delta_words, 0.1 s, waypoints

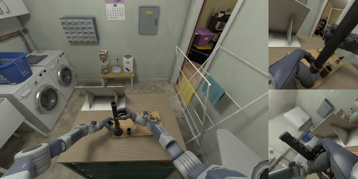R -119 609 414, -95 2 -30, -30 -7 95, 22, tips 18 27 124, 23 64 126, 4 63 126, -12 62 122, -26 58 109. L -128 744 412, 85 50 -16, -18 0 -98, 31, tips 15 -21 125, 23 -65 125, 6 -68 125, -10 -43 56, -22 -42 51. Base. Head -5 42. Camera 836, 0 67 74, 100 0 0

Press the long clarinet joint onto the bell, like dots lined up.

R left 1 down 17 near 1 tipright 1 close 15t505551470i497469486m501486494r501492497l498500500 L down 2 away 1 tipaway 0 close 14t500477494i499510497m500512496r500500500l500500500 B500500500 E503501
